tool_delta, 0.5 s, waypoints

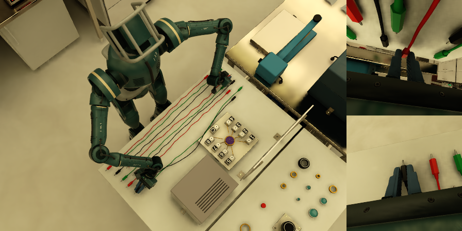R -203 1757 258, -50 67 -54, -73 1 69, 12. L 332 1754 951, 55 68 49, -68 2 73, 12. Base. Camera 1783, -1 93 37, 100 1 0

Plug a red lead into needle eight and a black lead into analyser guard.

R549494403546500459488 L502440347498559472488 B500500500
